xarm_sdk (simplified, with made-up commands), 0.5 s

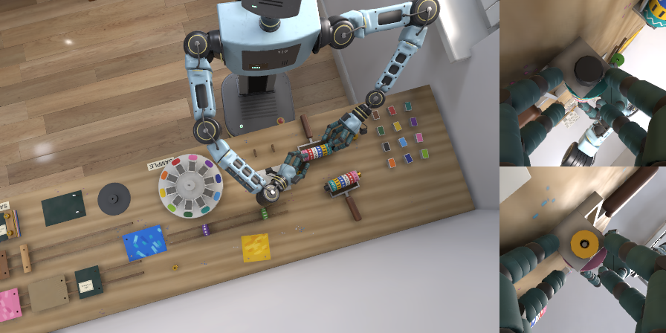R 466 89 43, -55 72 -42, -70 -13 70, 36, tips 19 -27 131, 19 25 131, -19 24 131, -19 -24 131. L 415 211 45, 55 -72 -42, 70 13 70, 33, tips 18 26 131, 19 -24 131, -19 -24 131, -19 24 131. Base. Camera 602 -139 1164, -12 2 -99, 13 99 0
right.set_servo_cartesian([465.8, 89.4, 42.9, 121.0, 35.5, -123.5])
right.set_gripper_position(274)
right.move_thumb(18.6, -26.9, 130.8)
right.move_index(18.6, 25.3, 131.2)
right.move_middle(-18.6, 24.2, 130.8)
right.move_ring(-18.6, -23.9, 131.1)
left.set_servo_cartesian([414.8, 211.0, 44.9, 121.1, 35.1, 56.8])
left.set_gripper_position(255)
left.move_thumb(18.4, 25.7, 130.8)
left.move_index(18.6, -24.0, 130.7)
left.move_middle(-18.6, -24.4, 131.1)
left.move_ring(-18.6, 24.4, 131.0)
base.move(0.0, 0.0, 0.0)

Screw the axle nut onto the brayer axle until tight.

right.set_servo_cartesian([457.0, 82.9, 47.4, 164.6, 53.0, -92.1])
right.set_gripper_position(260)
right.move_thumb(18.6, -25.1, 130.8)
right.move_index(18.6, 25.1, 131.3)
right.move_middle(-18.6, 24.9, 130.9)
right.move_ring(-18.6, -24.8, 131.1)
left.set_servo_cartesian([429.8, 217.6, 50.1, 164.4, 52.7, 88.0])
left.set_gripper_position(260)
left.move_thumb(18.4, 25.4, 130.7)
left.move_index(18.6, -25.6, 131.0)
left.move_middle(-18.6, -25.1, 131.3)
left.move_ring(-18.6, 25.0, 131.2)
base.move(0.0, -0.1, 0.0)
